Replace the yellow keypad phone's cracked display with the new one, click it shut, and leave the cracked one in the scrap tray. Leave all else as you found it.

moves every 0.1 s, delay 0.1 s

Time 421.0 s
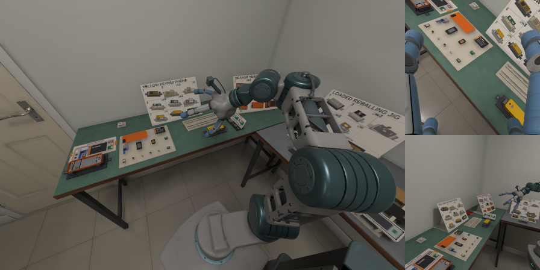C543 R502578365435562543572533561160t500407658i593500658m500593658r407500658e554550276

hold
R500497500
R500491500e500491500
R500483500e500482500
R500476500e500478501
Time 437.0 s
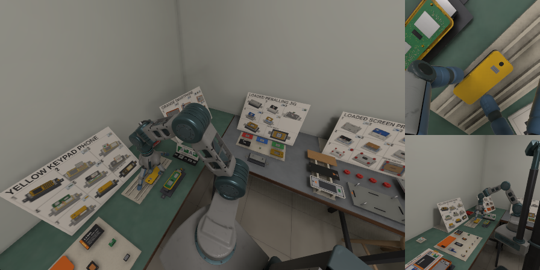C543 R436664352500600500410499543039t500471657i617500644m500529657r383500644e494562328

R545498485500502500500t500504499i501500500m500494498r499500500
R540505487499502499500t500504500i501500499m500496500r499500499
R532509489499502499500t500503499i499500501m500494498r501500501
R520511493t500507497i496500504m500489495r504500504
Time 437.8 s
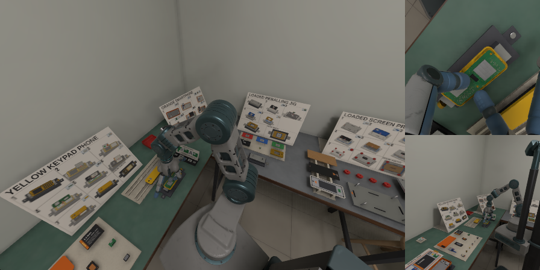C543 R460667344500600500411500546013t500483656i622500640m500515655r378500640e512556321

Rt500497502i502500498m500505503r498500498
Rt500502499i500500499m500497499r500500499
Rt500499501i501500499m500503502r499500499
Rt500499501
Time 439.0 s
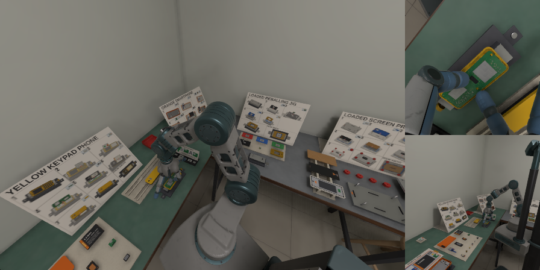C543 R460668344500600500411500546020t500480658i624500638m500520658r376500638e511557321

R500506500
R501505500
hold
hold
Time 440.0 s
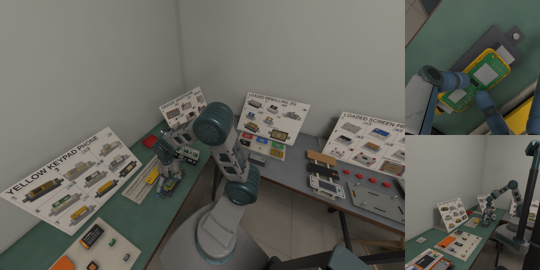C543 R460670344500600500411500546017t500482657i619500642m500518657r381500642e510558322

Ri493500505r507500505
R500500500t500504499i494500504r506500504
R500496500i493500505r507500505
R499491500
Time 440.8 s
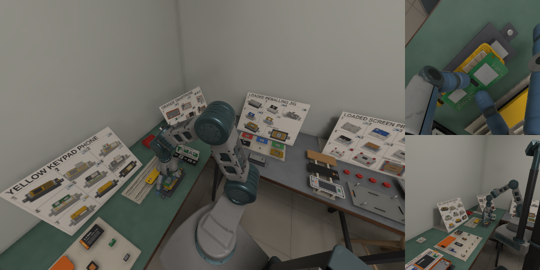C543 R457665345500600500411500546017t500482657i606500652m500518657r394500652e510557322

R456492516500498500500i497500502r503500502
R455496516
R455500516500498500500
R455503517
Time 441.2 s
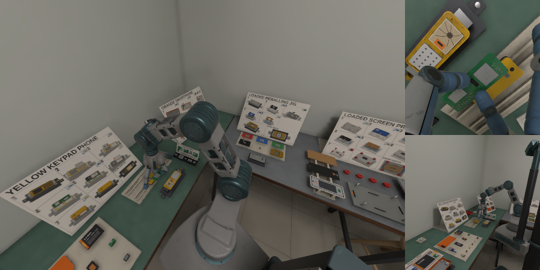C543 R440661351500600500410500544017t500482657i604500653m500518657r396500653e498560327

R455507517501499501500e465522513
R458511515501499501500i501500499r499500499e465522512
R468517512
R478521508
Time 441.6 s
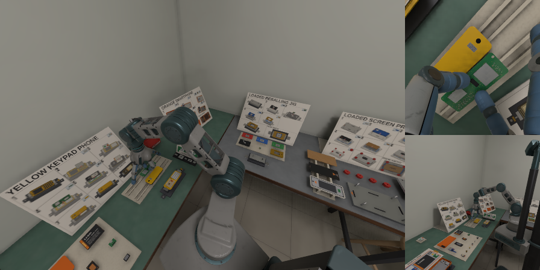C543 R421664358500600500409500543017t500482657i603500653m500518657r397500653e482569334

R490519504501499501500i498500501r502500501
R498513501
R500507500
hold
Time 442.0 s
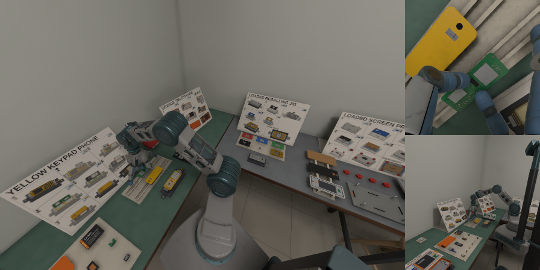C543 R415672361500600500409500542017t500482657i603500653m500518657r397500653e475574336

hold
hold
R500504500
R500507500500501500500
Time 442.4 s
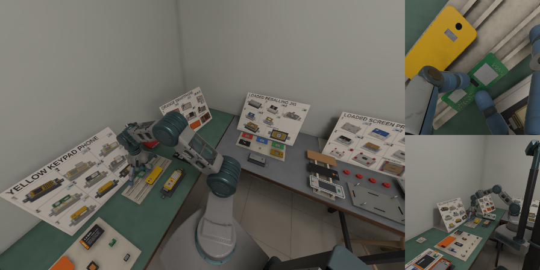C543 R415673361500600500409499541017t500482657i602500654m500518657r398500654e475574336

R500508501
R500506501
R500503500t500502499i506500497m500496499r494500497
Rt500497500i514500491m500502500r486500491
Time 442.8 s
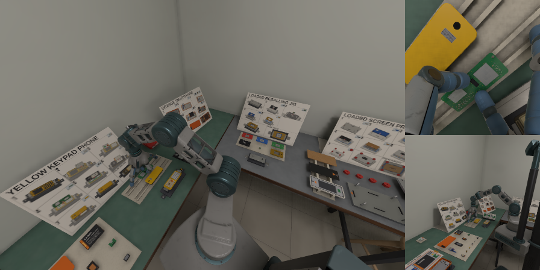C543 R415676361500600500409500542017t500482657i602500654m500518657r398500654e474576336

Rt500494501i514500490m500506501r486500490
Rt500494501i512500491m500507501r488500491
Rt500495501i511500491r489500491
Rt500497500m500502500
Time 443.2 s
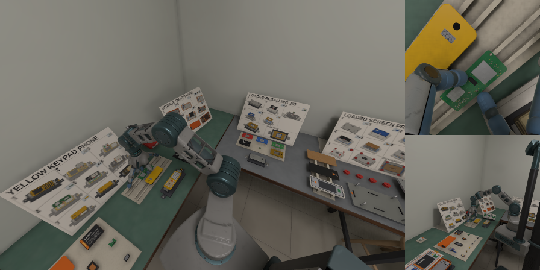C543 R415676361500600500409499542028t500476658i618500643m500523658r382500643e474576336

Rt500499500
Rt500501500
hold
hold
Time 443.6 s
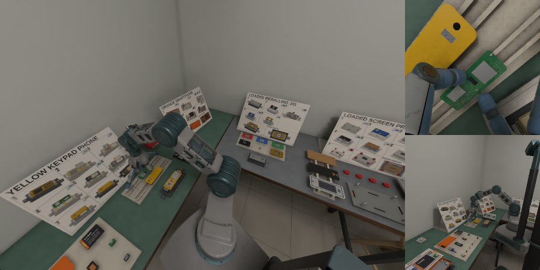C543 R415676361500600500409499542030t500475658i624500638m500524657r376500638e474576336

hold
R500493500
R502484499
R509475496
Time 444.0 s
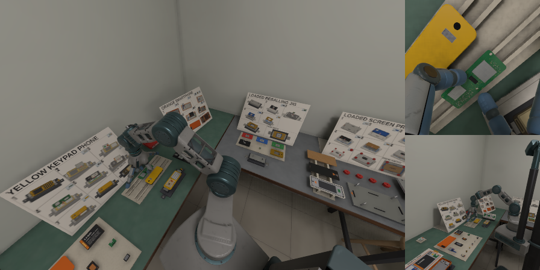C543 R415674361499600500409499542029t500476658i624500638m500524657r376500638e474575336

R517471491t500504500m500495500
R529475485t500504498i499500501m500495498r501500501
R539484479500501499500t500503500i500500499m500496500r500500499
R545491477499502499500t500504499i499500501m500495498r501500501e539482483
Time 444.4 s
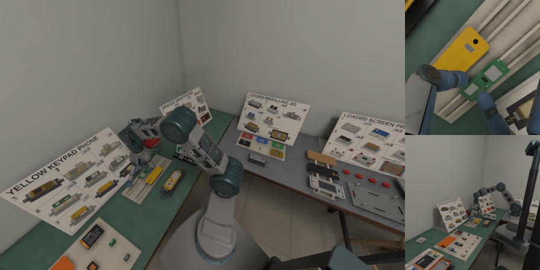C543 R425663356499600501409499542022t500480657i624500638m500520657r376500638e483567332

R547496476499502499500t500501501i501500499m500500501r499500499e540484483
R547500476t500503498i499500501m500495498r501500501e539487482
R545503476499501500500t500499500i501500500m500501501r499500500
R540507479499502500500
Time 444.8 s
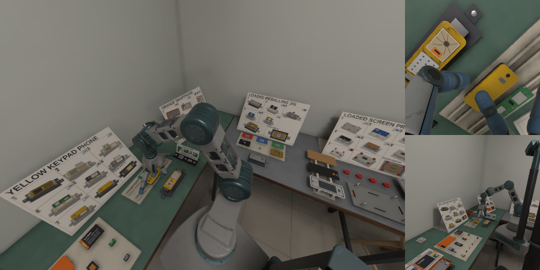C543 R445662345499600501411499545016t500482656i623500639m500517656r377500639e501560324

R533510483t500498501
R521511489t500499501
R511509494
R504506498
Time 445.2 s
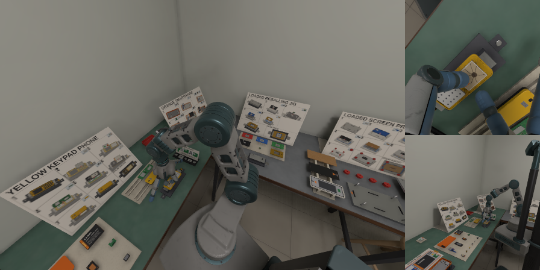C543 R456666339499600500411499546019t500480657i624500638m500519657r376500638e510557319

hold
R500500500
hold
R500500500
R500502500
R499504500
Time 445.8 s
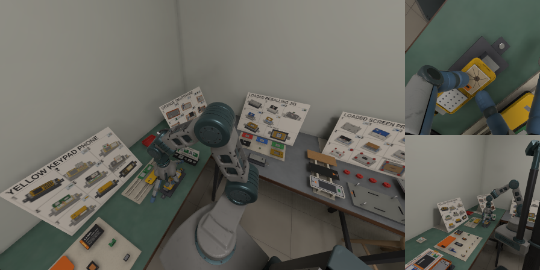C543 R457667339500600500411500546020t500480658i624500638m500519657r376500638e510557319

R499505500
R500506500
R501507500
R500506500
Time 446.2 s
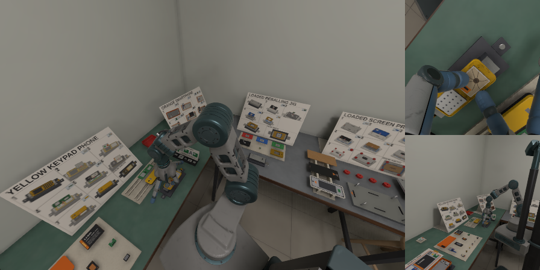C543 R457669339500600500411500546020t500480658i624500638m500519657r376500638e509557320

R500504500
hold
Rt500502500
Rt500503498i499500501m500496498r501500501
Rt500505498i495500504m500492497r505500504
Ri493500506r507500506
